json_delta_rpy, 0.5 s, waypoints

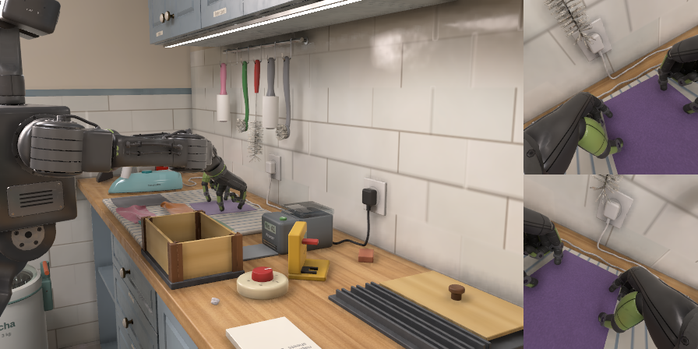R 671 70 31, 8 23 -97, 95 -32 0, 28, tips 15 17 124, 15 77 125, 7 44 74, -9 40 66, -21 39 60. L 716 204 33, -8 -22 -97, -95 31 1, 28, tips 15 -17 124, 15 -76 126, 6 -44 74, -10 -40 66, -21 -39 60. Base. Camera -303 -1184 406, 65 74 -17, 75 -66 -1

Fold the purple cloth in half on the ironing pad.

{"right": {"position": {"x": 0.1, "y": 0.0, "z": 0.1}, "rotation": {"roll": -0.2, "pitch": 0.2, "yaw": 0.7}, "thumb": {"thumb_x": 0.1, "thumb_y": 0.3, "thumb_z": 0.0}, "index": {"index_x": 0.0, "index_y": 0.1, "index_z": 0.0}, "middle": {"middle_x": 0.0, "middle_y": -0.1, "middle_z": 0.0}, "ring": {"ring_x": -0.1, "ring_y": 0.2, "ring_z": 0.3}, "little": {"little_x": 0.2, "little_y": 0.0, "little_z": 0.1}}, "left": {"position": {"x": -1.1, "y": -0.5, "z": 0.2}, "grip": 0.28, "thumb": {"thumb_x": 0.2, "thumb_y": -0.7, "thumb_z": 0.1}, "index": {"index_x": 0.0, "index_y": 0.7, "index_z": 0.0}, "middle": {"middle_x": 0.0, "middle_y": 0.7, "middle_z": 0.1}, "ring": {"ring_x": -0.1, "ring_y": 0.2, "ring_z": -0.2}, "little": {"little_x": 0.3, "little_y": 0.0, "little_z": 0.1}}, "base": {"forward": 0.0, "left": 0.1, "turn_left": 0.0}}
